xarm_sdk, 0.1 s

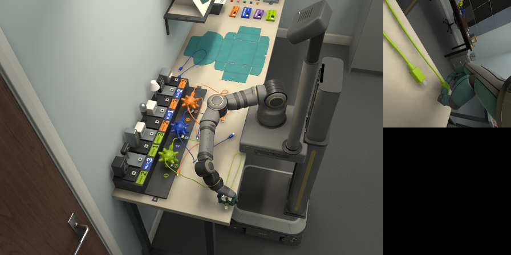R 166 476 14, 0 30 -95, -100 0 -1, 5, tips 14 26 90, 16 51 91, 5 37 56. Base. Camera -6 1250 1491, 23 -60 -77, -96 -28 -7
arm.set_servo_cartesian([165.6, 476.3, 13.8, -179.7, 17.7, -89.7])
arm.set_gripper_position(52)
arm.move_thumb(14.4, 26.3, 90.1)
arm.move_index(16.2, 50.5, 91.4)
arm.move_middle(5.4, 37.0, 55.9)
base.move(0.0, 0.0, 0.0)

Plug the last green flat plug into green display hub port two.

arm.set_servo_cartesian([166.0, 476.0, 49.0, -179.6, 17.8, -89.6])
arm.set_gripper_position(0)
arm.move_thumb(15.4, 30.3, 88.1)
arm.move_index(16.5, 46.5, 89.3)
arm.move_middle(5.4, 37.0, 54.6)
base.move(-0.2, 0.0, 0.0)
